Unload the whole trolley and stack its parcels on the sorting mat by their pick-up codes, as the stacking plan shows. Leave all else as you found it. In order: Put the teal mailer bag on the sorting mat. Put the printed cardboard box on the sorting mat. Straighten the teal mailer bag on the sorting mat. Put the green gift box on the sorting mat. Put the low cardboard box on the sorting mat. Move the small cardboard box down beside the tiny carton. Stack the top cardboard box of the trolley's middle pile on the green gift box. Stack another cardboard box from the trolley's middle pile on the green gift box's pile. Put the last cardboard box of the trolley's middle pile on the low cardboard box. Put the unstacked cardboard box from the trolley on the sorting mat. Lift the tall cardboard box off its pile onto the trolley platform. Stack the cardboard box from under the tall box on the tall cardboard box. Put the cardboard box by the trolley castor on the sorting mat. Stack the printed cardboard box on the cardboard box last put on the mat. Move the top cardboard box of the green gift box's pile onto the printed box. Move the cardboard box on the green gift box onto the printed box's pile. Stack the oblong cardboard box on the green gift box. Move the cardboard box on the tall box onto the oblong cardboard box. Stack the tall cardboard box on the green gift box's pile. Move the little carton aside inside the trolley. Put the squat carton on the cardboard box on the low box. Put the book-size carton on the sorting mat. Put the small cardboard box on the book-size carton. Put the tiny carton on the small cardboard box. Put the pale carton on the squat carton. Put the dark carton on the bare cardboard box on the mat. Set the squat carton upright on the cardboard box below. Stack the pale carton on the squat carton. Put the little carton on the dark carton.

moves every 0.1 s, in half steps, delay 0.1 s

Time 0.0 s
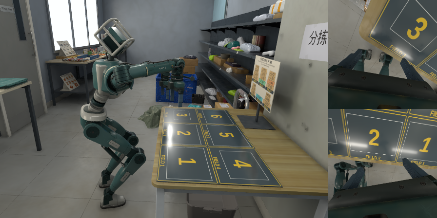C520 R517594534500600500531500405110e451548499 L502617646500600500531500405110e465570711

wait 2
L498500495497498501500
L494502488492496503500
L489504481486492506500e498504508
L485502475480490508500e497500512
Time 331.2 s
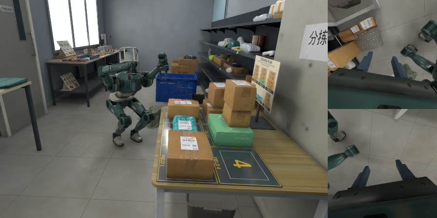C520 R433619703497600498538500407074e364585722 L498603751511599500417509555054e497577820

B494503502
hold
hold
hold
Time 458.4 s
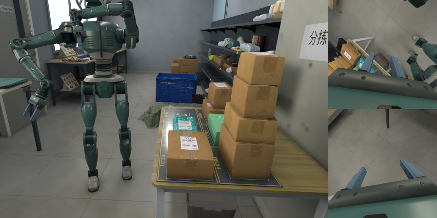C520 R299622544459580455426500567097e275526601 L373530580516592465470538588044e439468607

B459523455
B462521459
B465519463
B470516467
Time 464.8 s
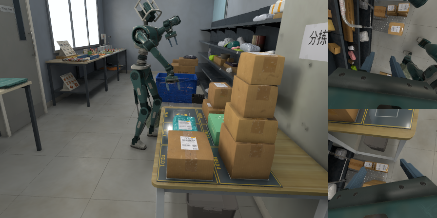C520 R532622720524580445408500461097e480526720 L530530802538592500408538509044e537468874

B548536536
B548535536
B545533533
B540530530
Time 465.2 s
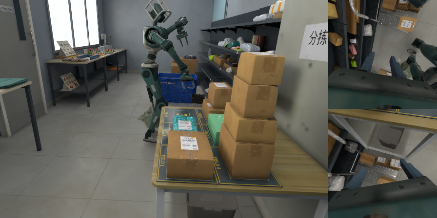C520 R570622740529580447413500451097e517526735 L559530822538593504407538499044e557468894

B534526526
B527519520
B519513514
B509506507
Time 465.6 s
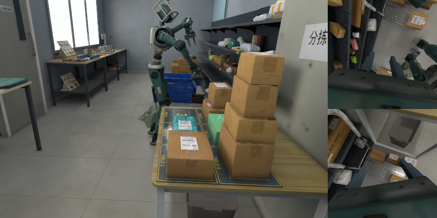C520 R592622755533580449416500445097e535526745 L575530836537593506408538493044e566468906

hold
hold
hold
hold
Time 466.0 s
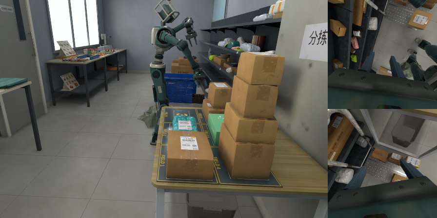C520 R595622758534580450417500444097e539526746 L577530838537593507408538492044e568468908

hold
hold
hold
hold
B505502496
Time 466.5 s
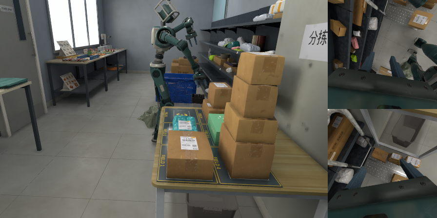C520 R595622758534580450417500444097e539526746 L578530838537593507408538492044e568468908

B512505490
B520509484
B528511479
B535514474
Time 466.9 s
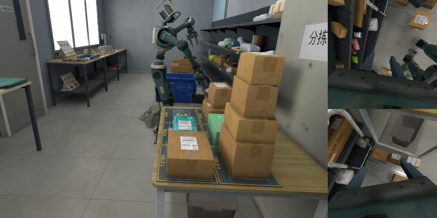C520 R597622756532580449416500447097e540526747 L581530837538592506408538494044e574468908

B541516469
B547519464
B552521460
B557522457
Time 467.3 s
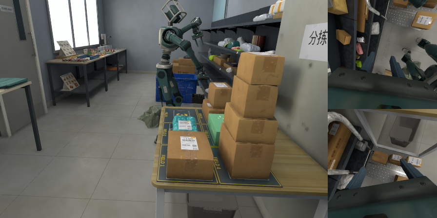C520 R604622753528580446411500455097e547526748 L596530835538592502408538503044e595468905

B560522455
B562523453
B563524452
B565525451
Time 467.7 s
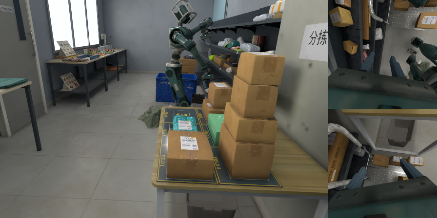C520 R615622745519580443405500469097e559526750 L620530827538593496409538517044e634468896

B566525450
B565525450
B563524452
B559522455
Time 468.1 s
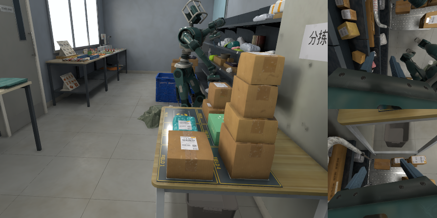C520 R625622736510580440401500484097e570526749 L642530817537593491413538531044e666468882

B555521458
B551520461
B547519464
B541516469
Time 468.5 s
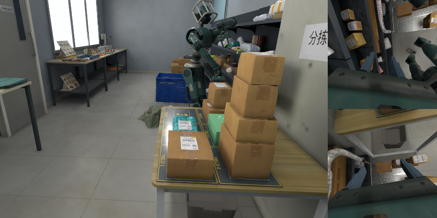C520 R631622728502580440400500496097e578526748 L659530805535593486417538541044e690468868

B533513474
B526511480
B519508486
B512505491
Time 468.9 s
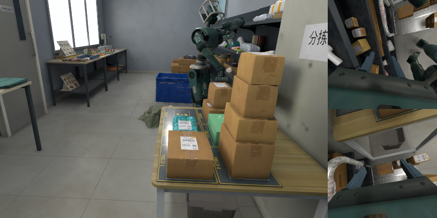C520 R634623723498580440400500503097e582526746 L667530798534593484420538547044e700468860

hold
hold
hold
hold
